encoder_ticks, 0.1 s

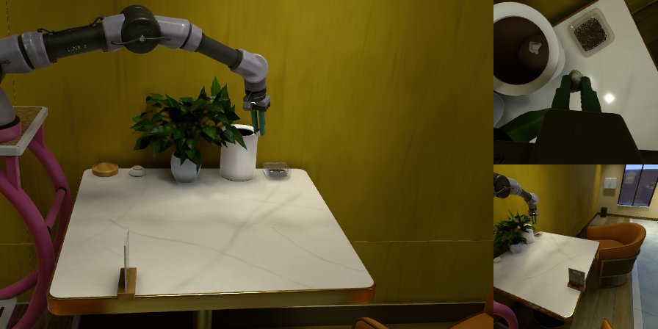R joints -6 70 16 46 -18 60 -62, 1033 136 948, 18 27 -95, 84 -55 0, 12. Camera 724 -1682 1571, 14 92 -38, 99 -12 6
1977,2843,2234,2574,1840,2731,1347,12

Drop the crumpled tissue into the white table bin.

1924,2851,2228,2528,1805,2809,1299,11
